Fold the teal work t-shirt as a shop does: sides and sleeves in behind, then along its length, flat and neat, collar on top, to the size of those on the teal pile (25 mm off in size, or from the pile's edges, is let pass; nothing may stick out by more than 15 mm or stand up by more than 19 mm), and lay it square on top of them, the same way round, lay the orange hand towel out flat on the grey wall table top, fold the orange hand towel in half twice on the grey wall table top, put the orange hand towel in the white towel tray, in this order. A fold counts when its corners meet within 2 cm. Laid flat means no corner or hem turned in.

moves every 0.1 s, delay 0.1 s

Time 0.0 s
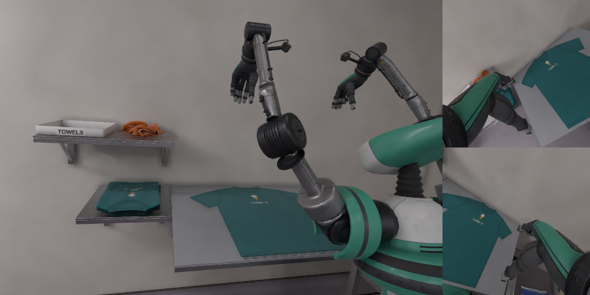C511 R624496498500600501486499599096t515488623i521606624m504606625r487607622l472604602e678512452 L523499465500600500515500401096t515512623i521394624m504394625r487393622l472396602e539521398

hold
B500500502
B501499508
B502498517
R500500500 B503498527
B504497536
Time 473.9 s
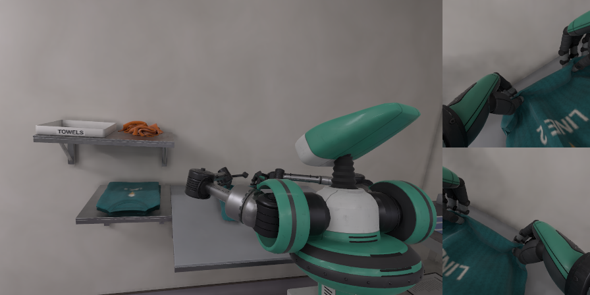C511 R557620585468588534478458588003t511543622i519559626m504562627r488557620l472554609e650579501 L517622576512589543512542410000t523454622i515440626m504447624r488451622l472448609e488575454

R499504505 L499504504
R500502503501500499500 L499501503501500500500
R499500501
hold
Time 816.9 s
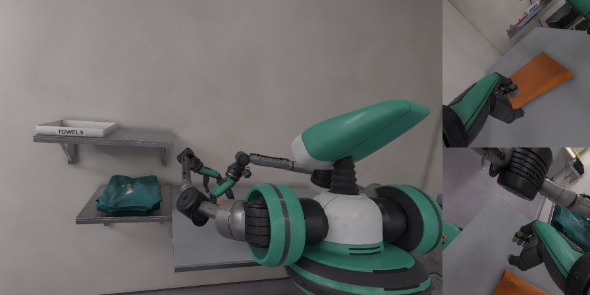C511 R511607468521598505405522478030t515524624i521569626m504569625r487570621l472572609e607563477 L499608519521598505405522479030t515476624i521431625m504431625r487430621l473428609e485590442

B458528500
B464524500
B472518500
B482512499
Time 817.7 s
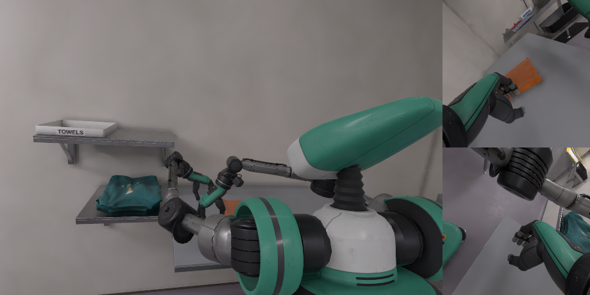C511 R503607447521598505405522478030t515524624i521569626m504569625r487570621l472572609e598563453 L491608498521598505405522479030t515476624i521431625m504431625r487430621l473428609e476590417

R508500499500500501500
R517501501500500502500
R526503504500500504500
R535504506500500505500
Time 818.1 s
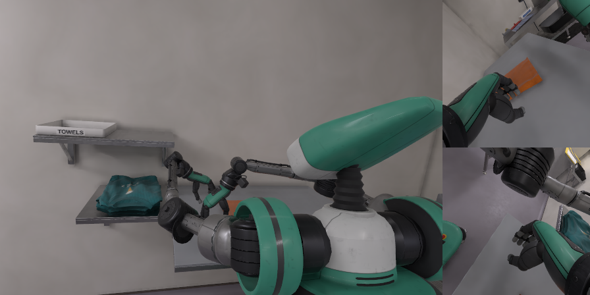C511 R507608447519598505404520478030t515524624i521569626m504569625r487570621l472572609e602563455 L491608497522598505405522479030t515476624i521431625m504431625r487430621l473428609e476590417

R541505507500500505500e549505513
R544506507500500505500e552507510
R545507508500500505500e554508506
R545508508500500505500
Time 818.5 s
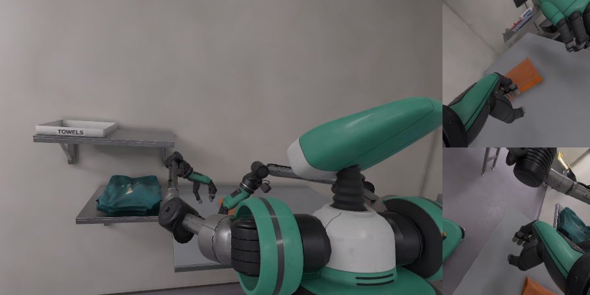C511 R523610451511599506403512478030t515524624i521569626m504569625r487570621l472572609e621566460 L491608498521598505405522479030t515476624i521431625m504431625r487430621l473428609e476590418

R545509509501500505500
R544510509501500505500
R544510509501501504500
R543511510502503504500e550508486
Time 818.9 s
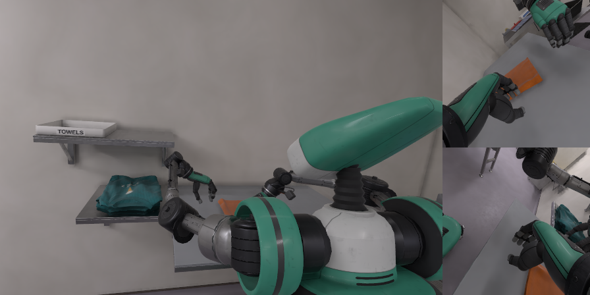C511 R541614455503600507402505479030t515524624i521569626m504569625r487570621l472572609e643571460 L491608498521598505405522479030t515476624i521431625m504431625r487430621l473428609e476590418

R542513510502504505500e549507482
R541513511503504505500
R539514510503504504500
R533512509502504503500
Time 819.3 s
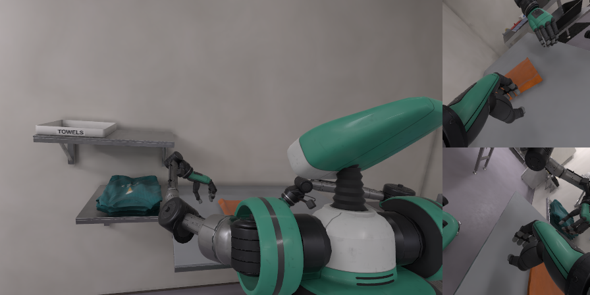C511 R557619460497599511401499484030t515524624i521569626m504569625r487570621l472572609e663575454 L491608498521598505405522479030t515476624i521431625m504431625r487430621l473428609e476590418

R526510508502504503500
R518507506
R511505504501502501500
R505502501
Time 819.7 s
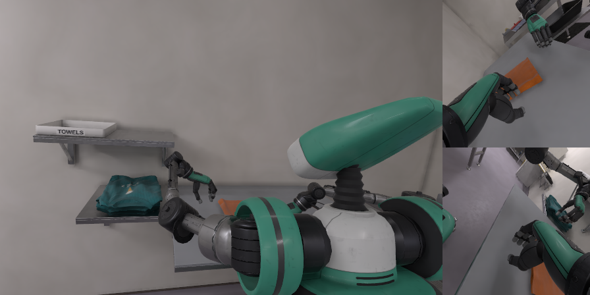C511 R567623463494599514401495488030t515524624i521569626m504569625r487570621l472572609e675578446 L491608498521598505405522479030t515476624i521431625m504431625r487430621l473428609e476590418

hold
hold
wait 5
R496498499t500499500m500501500r500501500l500501500 L503500501
R492497498499499499500t500498500i500502500m500502500r500502500l500502500 L507501502500500501500t500501500i500498500m500499500r500499500l500498500
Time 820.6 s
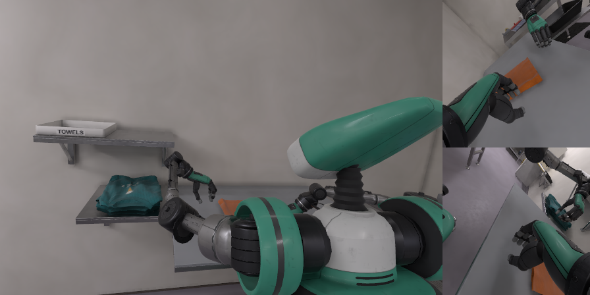C511 R568623463494599514401495489030t515524624i521569626m504569625r487570621l472572609e677578445 L491608498521598505405522479030t515476624i521431625m504431625r487430621l473428609e476590418

R486494496498498498500 L515503504
R480492494497497497500t500498500i500502500m500502500r500502500l500502500 L521505505500500502500t500502500i500497500m500497500r500498500l500497500
R473491493497497496500t500498500i500502500m500502500r500502500l500502500e470492520 L527507507500499503500t500502500r500498500
R468492492497497495500t500498500i500502500m500502500r500502500l500502500e463490522 L530508508500499503500t500503500i500498500m500497500r500497500l500498500
